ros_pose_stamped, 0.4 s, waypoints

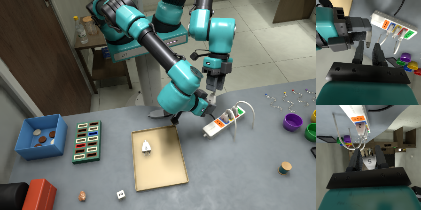R 778 35 148, -12 73 -67, -97 -24 -9, 35. L 753 70 211, 43 -27 -86, -20 90 -38, 24. Camera 1240 -261 799, -63 15 -76, 32 94 -8
right_pose: {position: {x: 0.7776, y: 0.0346, z: 0.1482}, orientation: {x: -0.730, y: 0.550, z: 0.292, w: 0.281}}
right_gripper: {position: 0.0349}
left_pose: {position: {x: 0.7533, y: 0.0699, z: 0.2106}, orientation: {x: -0.138, y: 0.955, z: -0.169, w: 0.199}}
left_gripper: {position: 0.0244}

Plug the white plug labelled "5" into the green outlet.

right_pose: {position: {x: 0.7777, y: 0.0346, z: 0.1483}, orientation: {x: -0.730, y: 0.550, z: 0.292, w: 0.281}}
right_gripper: {position: 0.0000}
left_pose: {position: {x: 0.7661, y: 0.0621, z: 0.1847}, orientation: {x: -0.141, y: 0.954, z: -0.170, w: 0.203}}
